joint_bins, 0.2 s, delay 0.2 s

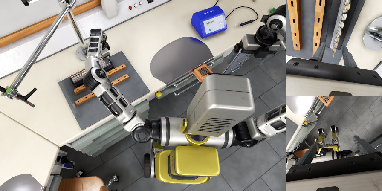R joints 169 28 -123 80 -27 115 -134, 295 -172 427, 0 0 -100, 0 -100 0, 110. L joints -53 135 26 58 -49 77 -61, 515 470 91, 0 0 -100, 81 58 0, 50. Torso joints 355. Base. Camera -135 212 1033, 40 1 -92, 3 -100 0

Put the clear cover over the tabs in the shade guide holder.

128 128 128 128 128 128 128 255 148 113 115 130 121 135 168 115 128 128 128 128
